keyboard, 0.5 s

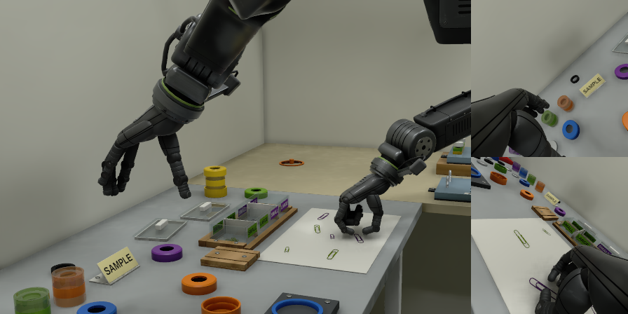R 214 380 1122, -4 98 -18, -100 -4 -1, 6, tips 15 26 90, 15 52 92, 6 36 62, -8 34 55, -17 33 50. L -116 203 812, 0 100 0, 92 0 -39, 81, tips 13 10 103, 18 -89 104, 3 -90 105, -11 -90 102, -24 -88 86. Camera 385, -1 20 98, 100 3 0

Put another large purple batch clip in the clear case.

R> f5 x1 thumb -1 -1 0 index 0 0 -1
